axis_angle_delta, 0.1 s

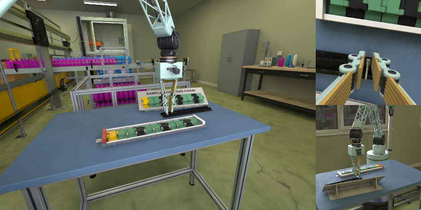R 556 -588 59, -1 1 -100, -1 100 1, 16. Camera -152 -304 324, 91 -29 -31, -31 -95 -3

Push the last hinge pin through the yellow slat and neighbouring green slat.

position: 0.0 0.0 0.0; rotation: -0.84 -0.54 -0.02 0.8
